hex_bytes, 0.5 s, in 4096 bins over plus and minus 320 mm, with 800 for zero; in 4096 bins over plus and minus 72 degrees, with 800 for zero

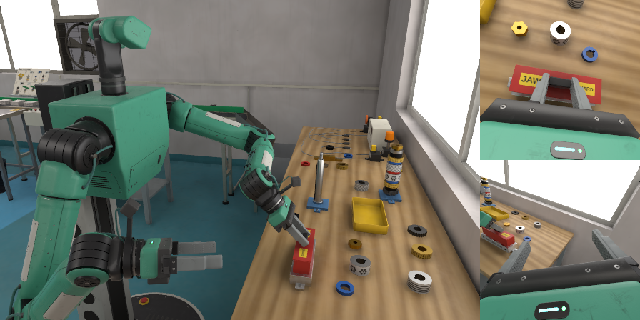R -56 381 528, 99 7 15, 17 -39 -90, 110. L 176 556 844, 66 73 -18, -26 0 -97, 37. Base. Camera 1467, -1 35 94, 100 1 0

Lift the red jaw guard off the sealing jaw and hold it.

7FE8018028008008000008568047A98057FC802C57800800800
